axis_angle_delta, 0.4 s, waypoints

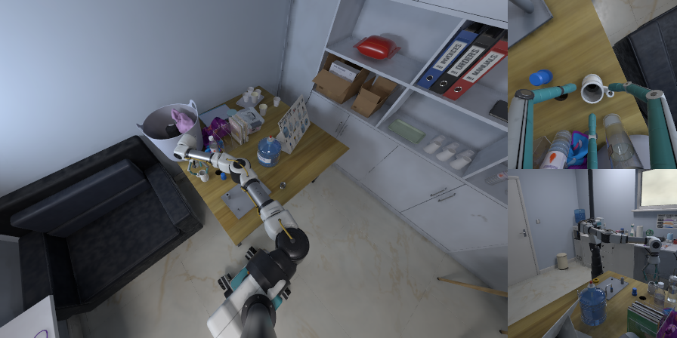R 764 -210 117, 0 0 -100, 88 47 0, 69, tips 0 -41 199, 35 20 200, -36 20 199. Base. Head -43 57. Camera 59 -54 1121, 39 -36 -84, -68 -73 0

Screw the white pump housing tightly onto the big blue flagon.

position: 0.0 -0.1 -3.2; rotation: -0.69 -0.72 0.01 0.4; gripper: 6.6; thumb: 0.0 0.2 0.0; index: -0.2 -0.1 0.0; middle: 0.2 -0.1 0.0
